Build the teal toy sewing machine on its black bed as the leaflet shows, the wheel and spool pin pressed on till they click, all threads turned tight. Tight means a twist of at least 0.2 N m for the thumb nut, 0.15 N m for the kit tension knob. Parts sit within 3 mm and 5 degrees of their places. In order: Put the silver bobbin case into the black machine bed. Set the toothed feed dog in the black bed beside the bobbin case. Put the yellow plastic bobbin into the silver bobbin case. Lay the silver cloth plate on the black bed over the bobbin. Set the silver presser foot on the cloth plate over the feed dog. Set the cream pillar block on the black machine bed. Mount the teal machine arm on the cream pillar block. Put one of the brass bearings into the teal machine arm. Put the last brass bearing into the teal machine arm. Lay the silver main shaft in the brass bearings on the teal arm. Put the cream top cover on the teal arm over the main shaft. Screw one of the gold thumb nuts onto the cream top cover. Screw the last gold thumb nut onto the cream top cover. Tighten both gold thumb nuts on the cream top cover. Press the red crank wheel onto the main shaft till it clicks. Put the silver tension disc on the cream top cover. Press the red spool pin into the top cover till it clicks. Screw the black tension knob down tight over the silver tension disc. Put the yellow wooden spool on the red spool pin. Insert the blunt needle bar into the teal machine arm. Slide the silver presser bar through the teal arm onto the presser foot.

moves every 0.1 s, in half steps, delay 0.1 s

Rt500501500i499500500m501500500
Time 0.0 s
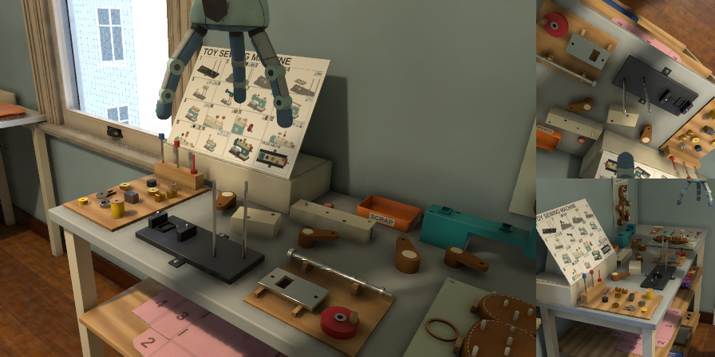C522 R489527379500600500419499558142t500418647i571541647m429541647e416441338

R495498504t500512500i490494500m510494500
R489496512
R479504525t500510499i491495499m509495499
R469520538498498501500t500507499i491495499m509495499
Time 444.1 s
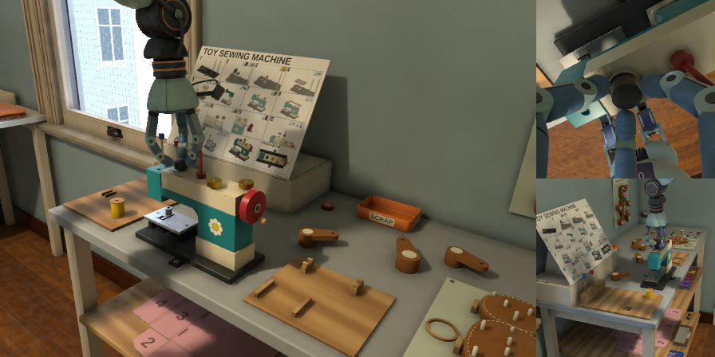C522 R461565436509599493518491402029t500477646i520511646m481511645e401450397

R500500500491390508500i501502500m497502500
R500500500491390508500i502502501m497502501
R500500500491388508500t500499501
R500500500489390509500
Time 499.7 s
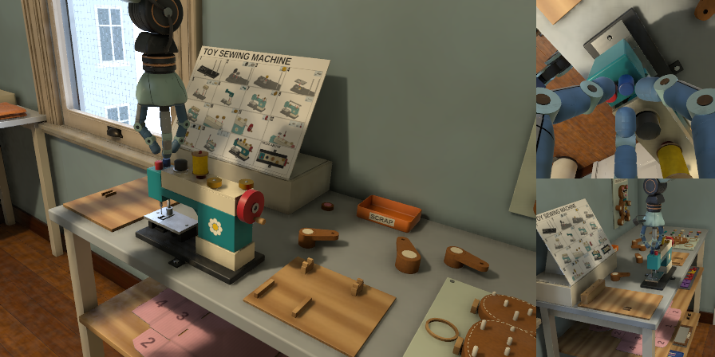C522 R452563445501600504598500481020t500482646i516509646m484509646e398449397

hold
R500488500t500493500i506504500m494503500
R500474500t500481500i516510500m484509500
R499460498t500482500i516509500m484509500
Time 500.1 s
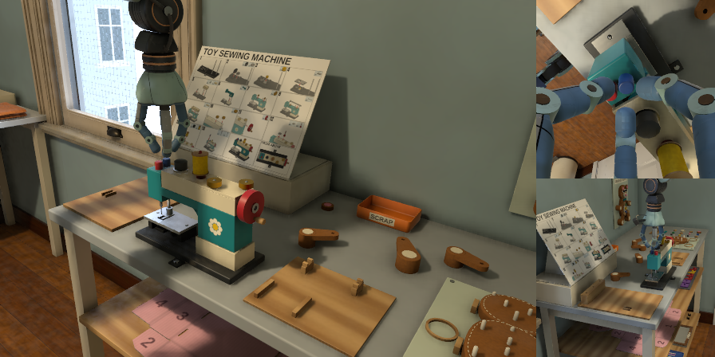C522 R452562444501600504598500481028t500478646i519511646m481511646e397448396

R496452495
R490450488i505503500
R485454479
R478460471
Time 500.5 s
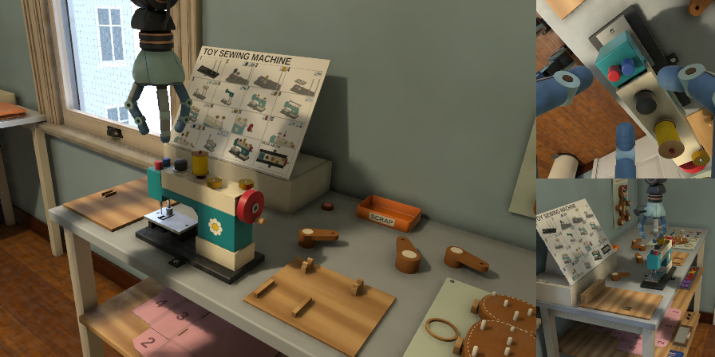C522 R451551443501600504598500481059t500462646i533519646m468519646e392445391

R476464468
R476468465
R477472467
R482478476
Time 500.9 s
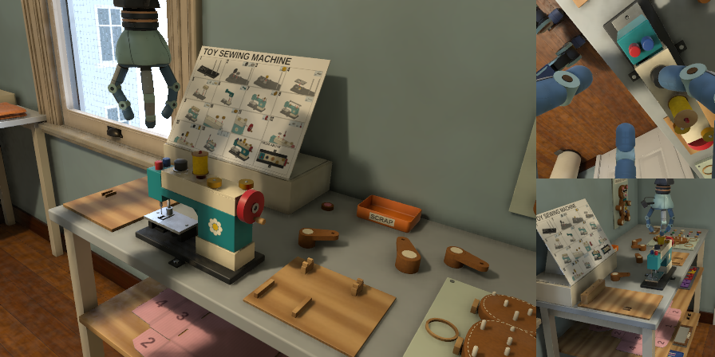C522 R446544436501600504598500481060t500462646i533519646m467519646e384441384

R489484483
R492492491
R497498497
hold
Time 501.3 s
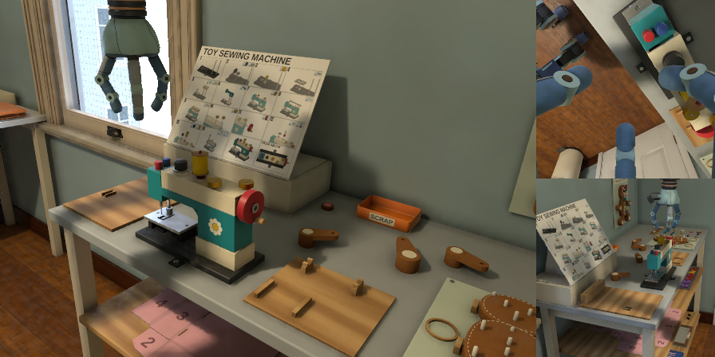C522 R443541432501600504598500481060t500462646i533519646m467519646e381440381

R501500502500502500500
hold
R500500500
hold
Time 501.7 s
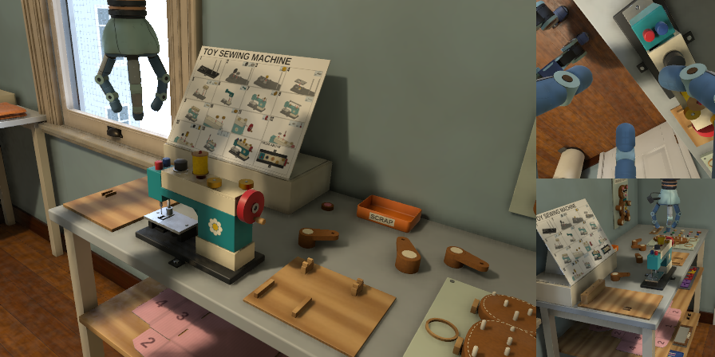C522 R443541432501600504598500480060t500462646i533519646m467519646e382440381

hold
hold
hold
hold
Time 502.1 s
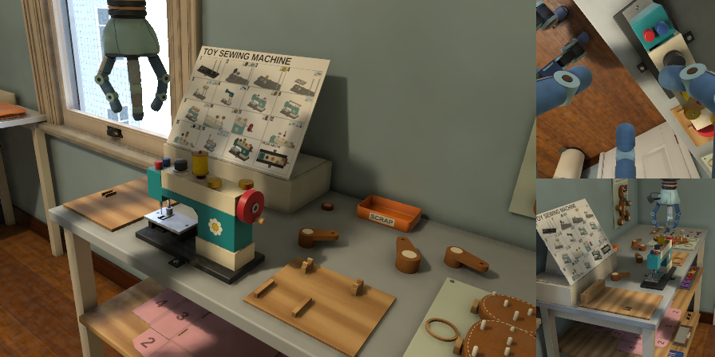C522 R443541432501600504598500480060t500462646i533519646m467519646e382440381

hold
hold
hold
hold
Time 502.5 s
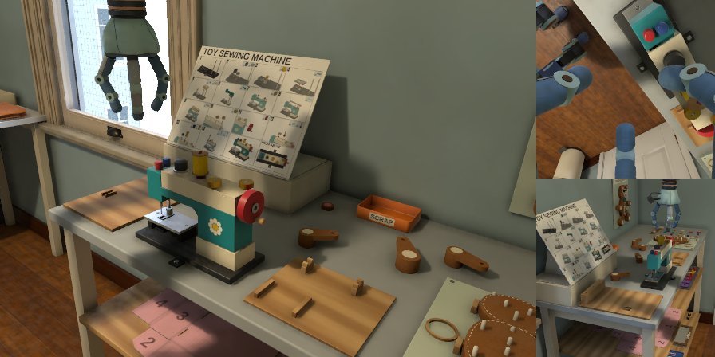C522 R443541432501600504598500480060t500462646i533519646m467519646e382440381

done
